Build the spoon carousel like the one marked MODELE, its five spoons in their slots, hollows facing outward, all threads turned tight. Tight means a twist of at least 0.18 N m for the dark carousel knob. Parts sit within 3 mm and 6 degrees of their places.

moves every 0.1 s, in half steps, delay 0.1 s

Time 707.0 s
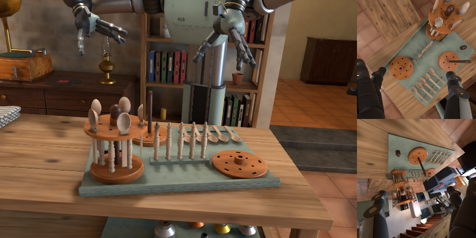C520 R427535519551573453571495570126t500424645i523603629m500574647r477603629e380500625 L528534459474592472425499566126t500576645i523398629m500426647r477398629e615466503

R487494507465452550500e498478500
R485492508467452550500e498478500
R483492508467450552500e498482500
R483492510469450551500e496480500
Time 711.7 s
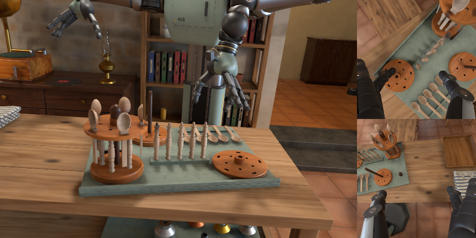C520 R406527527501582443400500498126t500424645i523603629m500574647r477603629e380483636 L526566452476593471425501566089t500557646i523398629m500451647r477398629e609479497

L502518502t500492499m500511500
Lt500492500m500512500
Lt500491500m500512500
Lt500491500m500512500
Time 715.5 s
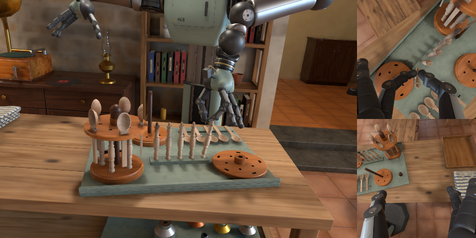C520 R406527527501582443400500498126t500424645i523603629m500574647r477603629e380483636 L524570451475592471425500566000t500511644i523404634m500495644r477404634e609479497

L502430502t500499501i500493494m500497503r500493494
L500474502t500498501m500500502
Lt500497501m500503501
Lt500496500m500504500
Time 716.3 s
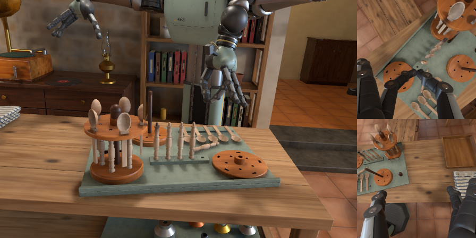C520 R406527527501582443400500498126t500424645i523603629m500574647r477603629e380483636 L524559451475592471425500566000t500509645i523402633m500495647r477402633e609476497

L500504504506478503500t500502499i500498498m500500498r500498498
L497510508513460507500t500510500m500490499
L495512513517444508500t500514500i500494495m500484500r500494495
L495514515521434510500m500485501
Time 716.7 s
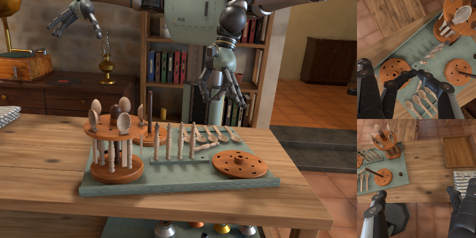C520 R406527527501582443400500498126t500424645i523603629m500574647r477603629e380483636 L524560452477593473413493548004t500513644i523404635m500491646r477404635e606477496

L495516515521430510500
L495518515521428512500
L498518516521430512500m500498500
L497516514521430510500e479508492
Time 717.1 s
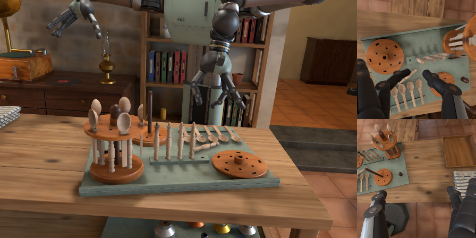C520 R406527527501582443400500498126t500424645i523603629m500574647r477603629e380483636 L523564455483596479402482495026t500523645i523398630m500479647r477398630e601480494

L497512514521428510500
L495510515519428508500
L495510515517426506500e471494493
L497508512517428504500e469474495
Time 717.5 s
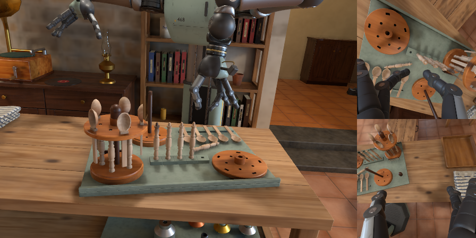C520 R406527527501582443400500498126t500424645i523603629m500574647r477603629e380483636 L522568458487598486421481442027t500523645i523397629m500478647r477397629e597481492

L497504512517426504500e472470497
L497504514514426503500e474480497
L497502514514426501500e470480497
L497500514516426498500e467490495
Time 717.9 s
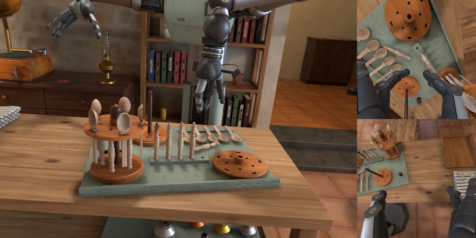C520 R406527527501582443400500498126t500424645i523603629m500574647r477603629e380483636 L520569461491599492464490407028t500523645i523397629m500478647r477397629e591475492

L497498514514424499500e470488497
L497504514514424499500e472492497
L497510512514426499500
L497524514514428499500
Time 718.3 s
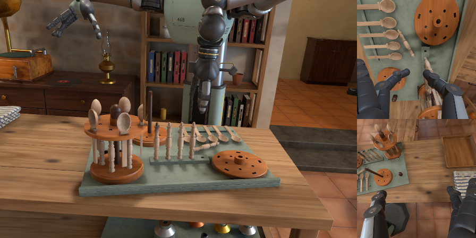C520 R406527527501582443400500498126t500424645i523603629m500574647r477603629e380483636 L519570464495600501528503404028t500523645i523397629m500478647r477397629e586474491

L497550512512442499500
L499574508508456499500
L500582504504478500500
L502578502
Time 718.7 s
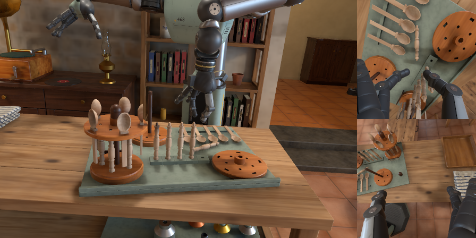C520 R406527527501582443400500498126t500424645i523603629m500574647r477603629e380483636 L519585465495600507558509419028t500523645i523397629m500478647r477397629e583485490

L502564502
L502544504
L502520502
L502504502
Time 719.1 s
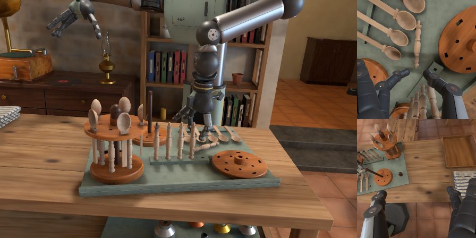C520 R406527527501582443400500498126t500424645i523603629m500574647r477603629e380483636 L519595466495600507558508419028t500523645i523397629m500478647r477397629e582491489

hold
hold
L505484512507496505500e510488499
L506474521513496511500e524490500
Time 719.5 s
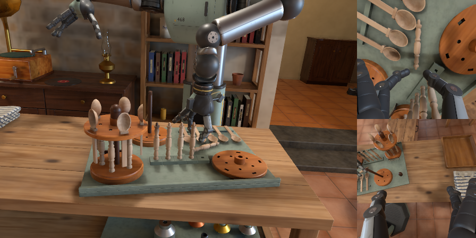C520 R405527527501582443400500498126t500424645i523603629m500574647r477603629e380483636 L519593467492599510559512420028t500523645i523397629m500478647r477397629e583490489

Re499502494 L506492518511498509500
L505516512506498503500
L502516504
hold
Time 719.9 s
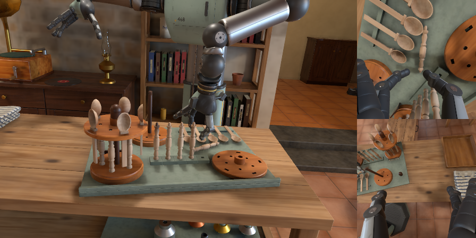C520 R406527527501582443400500498126t500424645i523603629m500574647r477603629e380483636 L519595469489598514559517421028t500523645i523397629m500478647r477397629e585492490

L500500504
hold
hold
hold
